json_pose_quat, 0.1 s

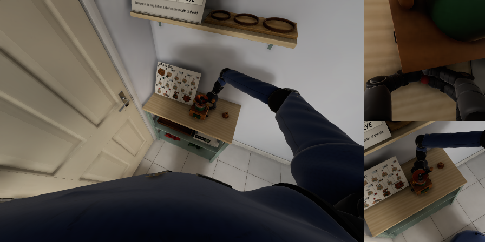R 862 -130 5, -10 22 -97, 49 86 14, 7, tips 0 -18 158, 15 5 158, -15 19 160. Base. Camera 126 3 930, 51 7 -86, 13 -99 0
{"arm": {"position": [0.862, -0.130, 0.005], "rotation": [0.077, -0.246, -0.962, -0.093], "gripper": 0.007, "thumb": [0.000, -0.018, 0.158], "index": [0.015, 0.005, 0.158], "middle": [-0.015, 0.019, 0.160]}, "base": [0.000, 0.000, 0.000]}

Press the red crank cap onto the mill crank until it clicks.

{"arm": {"position": [0.863, -0.132, 0.021], "rotation": [0.075, -0.242, -0.963, -0.095], "gripper": 0.000, "thumb": [0.000, -0.013, 0.155], "middle": [-0.015, 0.012, 0.158]}}
